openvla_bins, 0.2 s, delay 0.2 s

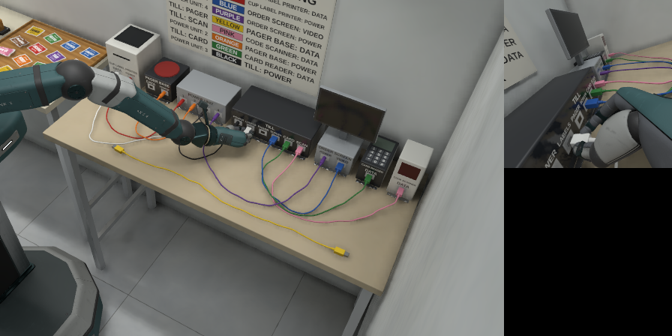R -17 -117 1658, 41 -24 88, 86 43 -28, 3, tips 14 34 124, 16 59 126, 7 45 64. Base. Camera 2039, 6 -67 -74

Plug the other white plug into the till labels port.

129 126 130 128 128 127 0 128 128 128 128 128 128 128 128 128 128 128 128
